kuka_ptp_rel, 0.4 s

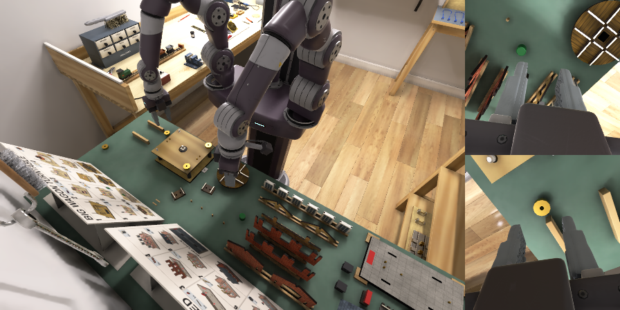R joints 28 3 38 119 2 20 -101, 297 -311 852, 0 1 -100, 95 -32 0, 43. L joints -9 10 24 101 0 45 -58, 416 130 942, 0 0 -100, -92 -39 0, 34. Torso joints 640. Base. Camera 731 349 1508, -52 -36 -77, -58 82 1

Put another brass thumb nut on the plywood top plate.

R: PTP_REL {A1 0.62, A2 4.08, A3 2.72, A4 -2.26, A5 -0.44, A6 -4.54, A7 -1.10}
L: PTP_REL {A1 -0.03, A2 -0.13, A3 0.03, A4 0.13, A5 -0.01, A6 -0.06, A7 0.04}
